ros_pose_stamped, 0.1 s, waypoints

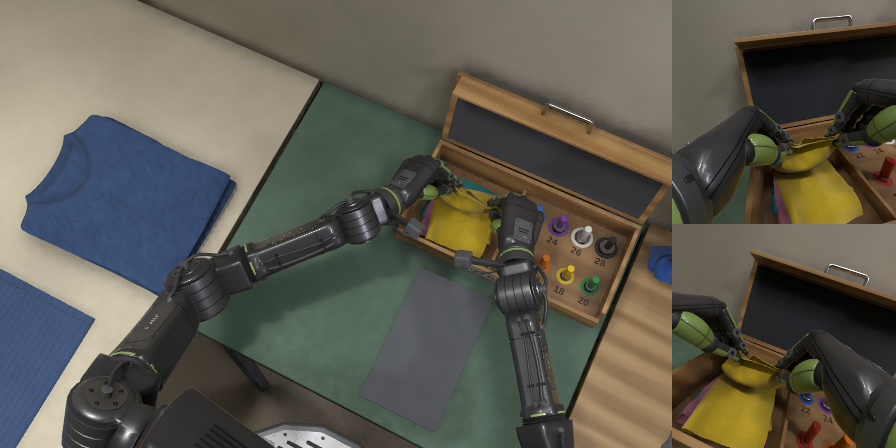R 679 -123 955, 39 42 -82, 90 2 44, 0, tips 14 42 124, 22 51 126, 3 48 126, -12 47 122, -28 49 109. L 683 -37 949, 38 -54 -75, -92 -11 -38, 0, tips 15 -44 125, 22 -56 127, 2 -48 125, -12 -47 122, -27 -49 110. Base. Camera 84 -174 2371, 29 19 -94, 45 -89 -4
right_pose: {position: {x: 0.6787, y: -0.1230, z: 0.9548}, orientation: {x: 0.631, y: 0.715, z: 0.300, w: 0.009}}
right_gripper: {position: 0.0000}
right_thumb: {thumb_x: 0.0144, thumb_y: 0.0417, thumb_z: 0.1240}
right_index: {index_x: 0.0221, index_y: 0.0508, index_z: 0.1258}
right_middle: {middle_x: 0.0032, middle_y: 0.0480, middle_z: 0.1259}
right_ring: {ring_x: -0.0124, ring_y: 0.0468, ring_z: 0.1217}
right_little: {little_x: -0.0280, little_y: 0.0492, little_z: 0.1095}
left_pose: {position: {x: 0.6828, y: -0.0372, z: 0.9493}, orientation: {x: 0.659, y: -0.664, z: 0.348, w: 0.060}}
left_gripper: {position: 0.0000}
left_thumb: {thumb_x: 0.0151, thumb_y: -0.0441, thumb_z: 0.1249}
left_index: {index_x: 0.0218, index_y: -0.0561, index_z: 0.1273}
left_middle: {middle_x: 0.0020, middle_y: -0.0480, middle_z: 0.1250}
left_ring: {ring_x: -0.0123, ring_y: -0.0471, ring_z: 0.1219}
left_little: {little_x: -0.0271, little_y: -0.0493, little_z: 0.1095}
base: {forward: 0.0000, left: 0.0000, turn_left: 0.000}

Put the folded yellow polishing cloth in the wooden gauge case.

right_pose: {position: {x: 0.6728, y: -0.1234, z: 0.9547}, orientation: {x: 0.632, y: 0.713, z: 0.302, w: 0.007}}
right_thumb: {thumb_x: 0.0197, thumb_y: 0.0768, thumb_z: 0.1045}
right_index: {index_x: 0.0183, index_y: 0.0279, index_z: 0.1148}
right_middle: {middle_x: 0.0051, middle_y: 0.0366, middle_z: 0.1197}
right_ring: {ring_x: -0.0124, ring_y: 0.0476, ring_z: 0.1217}
right_little: {little_x: -0.0279, little_y: 0.0492, little_z: 0.1095}
left_pose: {position: {x: 0.6775, y: -0.0365, z: 0.9480}, orientation: {x: 0.662, y: -0.661, z: 0.347, w: 0.065}}
left_gripper: {position: 0.0009}
left_thumb: {thumb_x: 0.0202, thumb_y: -0.0810, thumb_z: 0.1040}
left_index: {index_x: 0.0192, index_y: -0.0294, index_z: 0.1153}
left_middle: {middle_x: 0.0046, middle_y: -0.0391, middle_z: 0.1198}
left_ring: {ring_x: -0.0123, ring_y: -0.0472, ring_z: 0.1220}
left_little: {little_x: -0.0270, little_y: -0.0492, little_z: 0.1095}
